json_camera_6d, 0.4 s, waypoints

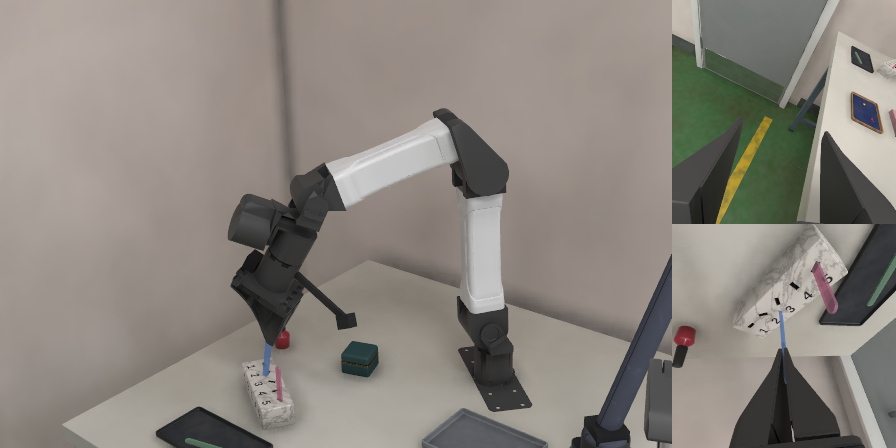R -98 178 1430, -43 77 48, -34 36 -87, 2. L 128 423 845, -80 17 58, 45 -48 75, 75. Camera 820, -5 -92 -38
{"right": {"position": [-0.098, 0.178, 1.430], "rotation": [0.838, 0.535, -0.108, -0.340, 0.357, -0.870], "gripper": 0.002}, "left": {"position": [0.128, 0.423, 0.845], "rotation": [-0.411, -0.858, -0.309, 0.446, -0.485, 0.753], "gripper": 0.075}}

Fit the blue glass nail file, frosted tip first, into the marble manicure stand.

{"right": {"position": [-0.100, 0.179, 1.429], "rotation": [0.842, 0.532, -0.093, -0.321, 0.356, -0.878], "gripper": 0.000}, "left": {"position": [0.128, 0.423, 0.845], "rotation": [-0.411, -0.858, -0.309, 0.446, -0.484, 0.753], "gripper": 0.075}}
